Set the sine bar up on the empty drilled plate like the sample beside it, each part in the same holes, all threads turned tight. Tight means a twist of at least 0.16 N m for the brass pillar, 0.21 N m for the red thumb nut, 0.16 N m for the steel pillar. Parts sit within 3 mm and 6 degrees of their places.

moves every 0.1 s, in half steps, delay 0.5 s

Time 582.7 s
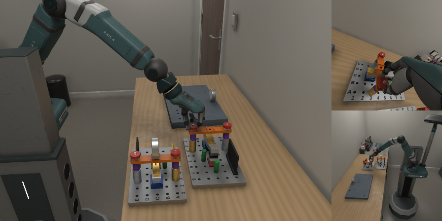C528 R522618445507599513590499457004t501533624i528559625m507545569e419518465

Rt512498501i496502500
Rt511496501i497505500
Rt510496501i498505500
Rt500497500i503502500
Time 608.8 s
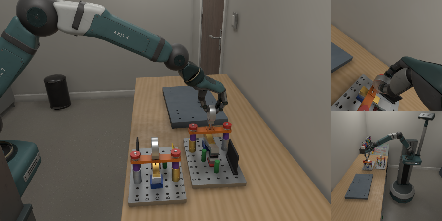C528 R537602446505599515600494507015t515531624i520561626m505561626e425520412

R497512500
R500516500500500500500
R500520500
R500500500
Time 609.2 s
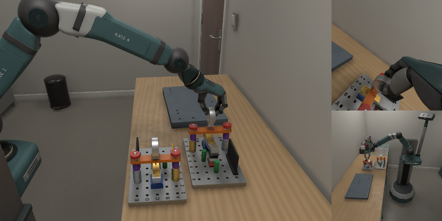C528 R536604445505599515600494507015t515531624i520561626m505561626e426521412

hold
hold
hold
hold
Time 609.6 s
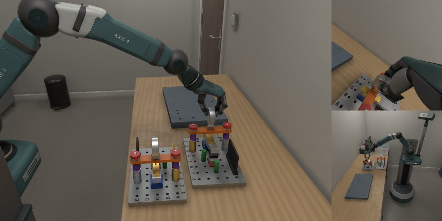C528 R536605446506599515600493507015t516531624i520561626m505561626e426521412

hold
hold
R501498499
R503500500
R500500503
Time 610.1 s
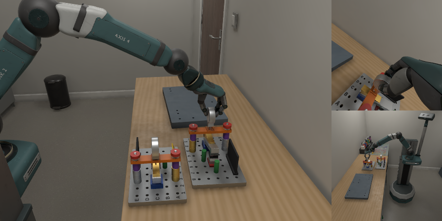C528 R536605446505599515600494507015t516531624i520561626m505561626e426521412

R498500504
R497498503
R497500500
R496500498t501514496i500489496m499493497
R497500497
R502498496
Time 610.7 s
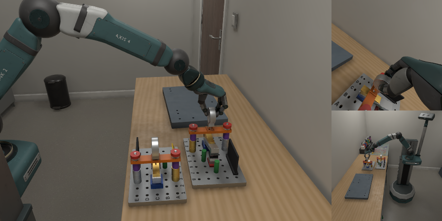C528 R537605446505599515600494507015t516531624i520561626m505561626e427521412

R503500497
R503500500
R503500503
hold
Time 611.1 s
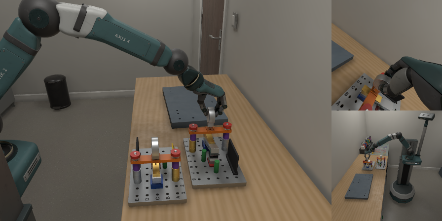C528 R536605446505599515600494507015t516531624i520561625m504561626e426521412

R499502501
R497504500
R497508500
R499512499
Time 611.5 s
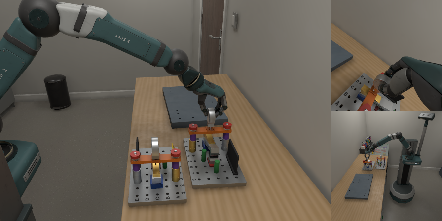C528 R537605445505599515600494507015t516531624i521560625m503560625e426521412

R500514500
R500518500
R500522500t500515496i500491497m501495498
R500524500
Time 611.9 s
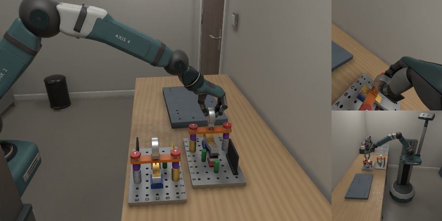C528 R536605446506599515600493507015t516530624i521560625m503560625e427521412

R500520500
hold
hold
R500512500
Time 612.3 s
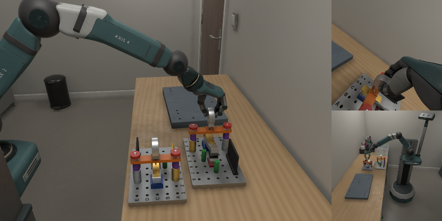C528 R536606446506599515600493507015t516530624i521560625m503560625e427521412

R500506500
R501502499
R501500501
R500500503t500517495i500492497
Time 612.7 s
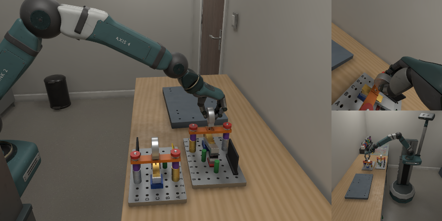C528 R536608446506599515600493507015t516530624i521560625m504560625e427522413

hold
R496502501
hold
R496502498
R500502497
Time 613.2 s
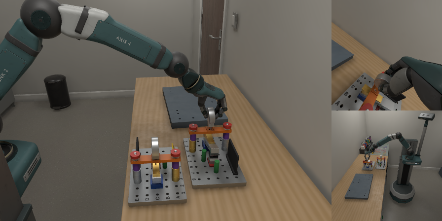C528 R537607446505599515600494507015t515530624i521560625m504560625e427522412

R502502496
R503502497
R503502500
R503502503
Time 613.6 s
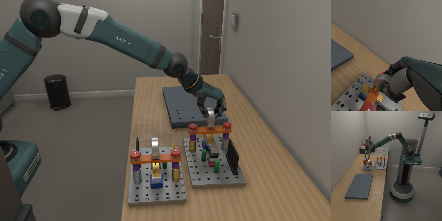C528 R536607446506599515600493507015t515530624i522560625m504560625e427522413

R501502504
R500504503
R499506501
R499510499
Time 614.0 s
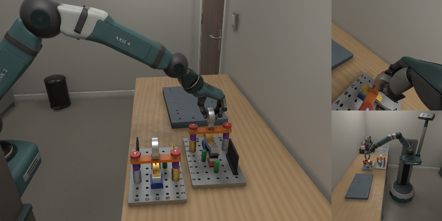C528 R536607445506599515600493507015t515530624i522560625m504560625e427522412

R500512500
R500516500
R500518500
R500518500t502516495m500495498
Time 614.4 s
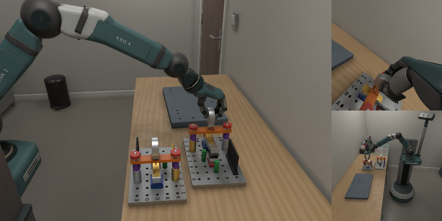C528 R536607446505599515600493507015t515530624i522560625m504560625e427522413

hold
hold
hold
R501510501
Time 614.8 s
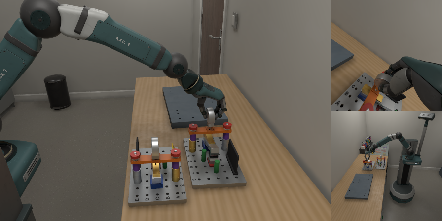C528 R536608446506599515600493507015t515530624i522560625m504560625e427522413

R503506500
R501500499
R500500500
R500500503
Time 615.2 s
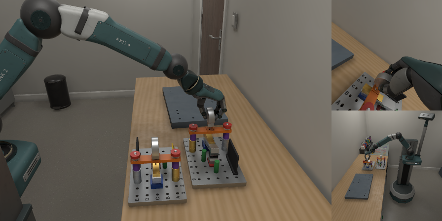C528 R536609446506599515600493507015t516530624i522560625m504560625e427522413

R498500504
R496502501
hold
R497502497
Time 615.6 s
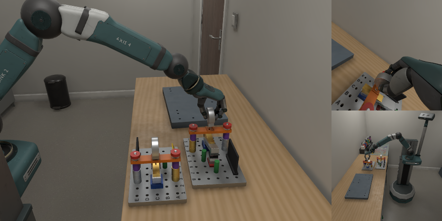C528 R536608446505599515600494507015t516530624i522560625m504561625e427522413

R500498497
R502498496
R504498499
hold
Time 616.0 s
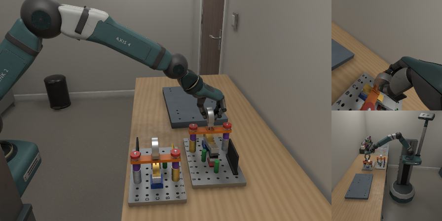C528 R536609446505599515600494507015t516530624i522560625m504561625e427522413

R503500503
R500500503
R499502501
R499506499
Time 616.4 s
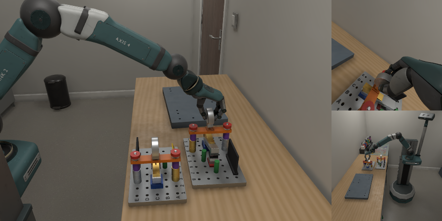C528 R536609446505599515600494507015t516530624i522560625m504561625e427522412

R499508499
R499508499
R500508500
R500508500
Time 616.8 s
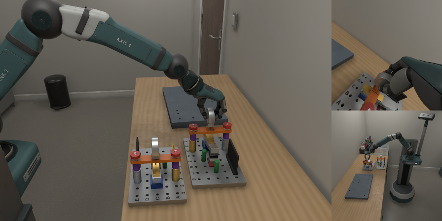C528 R536609446505599515600494507015t516530624i522560625m504561625e427522413

R500506500
hold
hold
Rm500495498
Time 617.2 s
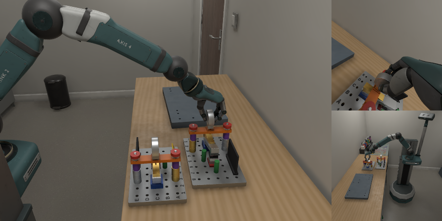C528 R536611446505599515600494507015t516530624i522560625m504561625e428522413

Rt501508498i499496499m500498499
Rt500499500i500501500m500501500
Rt500497500i500502500m500502500
Rt500496500i501504500m500504500
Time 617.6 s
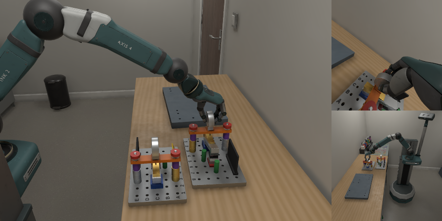C528 R536612446505599515600494507015t516530624i522560625m504561625e428523413

Rt500495500i500506500m500507500
Rt500497500
Ri499503500
hold
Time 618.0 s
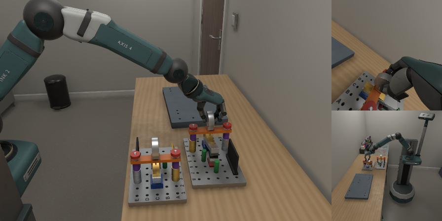C528 R536612446505599515600494507018t516529624i522562625m504562625e428523413

R500494500
R500486500
R500478500
R499478499
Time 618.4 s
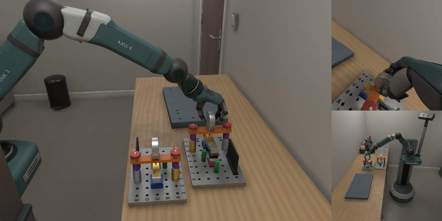C528 R536612446505599515600494507028t515525624i522568625m504569625e428523413

R500478500
R500478500
R499476501
R500476500
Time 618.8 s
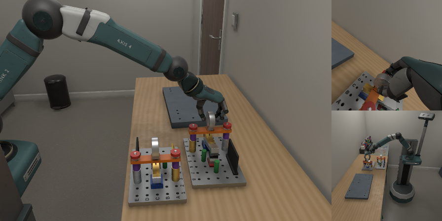C528 R536610446505599515600494507029t515525624i521568625m504569625e428522413

R500478500
R500480500
R500486500
hold
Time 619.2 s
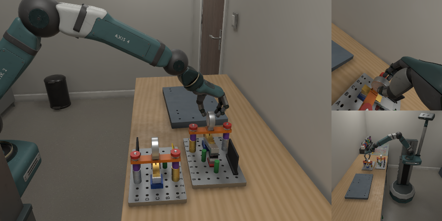C528 R536605446505599515600494507029t515525624i521568625m504569625e426521412

R500498500
hold
Rt500499500i500502500m500501500
R490498498t500487500i500514500m500513500
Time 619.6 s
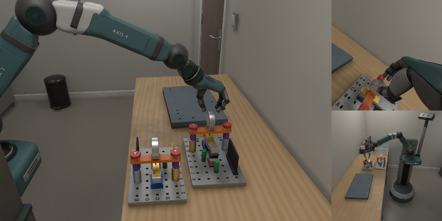C528 R536600446505599515600493507029t515525624i521568625m504569625e425520412

R476494495497498500500t500475500i500525500m500523500
R457486488494494503500t500471500i500529500m501532500
R437480484490490504500t500475498i500521499m501525499
R419476479490488504500
R408472475487486504500i500506499
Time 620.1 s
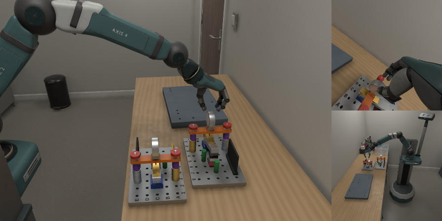C528 R536600446505599515600494507031t515524624i521570625m504570625e425520412

R406472474487486504500
R416474479488486505500
R437480484490490504500
R455486489493492504500
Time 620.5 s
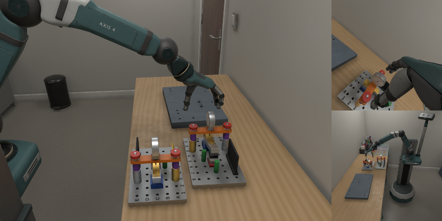C528 R526597443504599511599495512095t515492624i522601625m504604625e418515410

R475494493
R490498498499498501500
hold
hold
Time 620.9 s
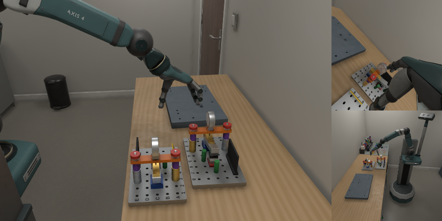C528 R507591438501600503598498522096t515488623i522606624m505606625e402506406

hold
hold
hold
hold
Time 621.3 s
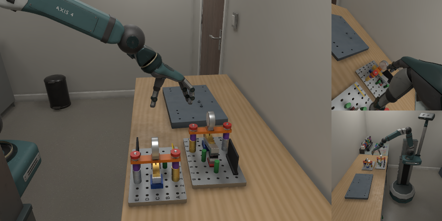C528 R502590436500600500597500525096t515488623i522606624m505606625e396505405

hold
hold
hold
hold
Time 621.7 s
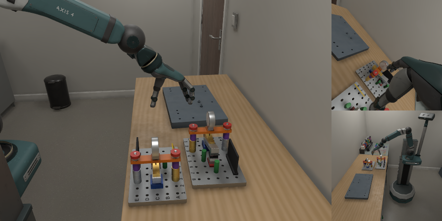C528 R502590436500600500597500525096t515488623i522606624m505606625e396505405

hold
hold
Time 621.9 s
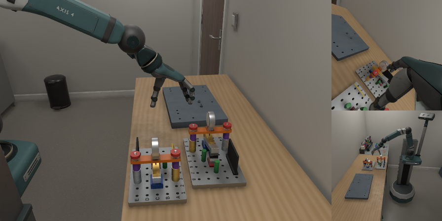C528 R502590436500600500597500525096t515488623i522606624m505606625e396505405

hold
hold
hold
hold
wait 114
done
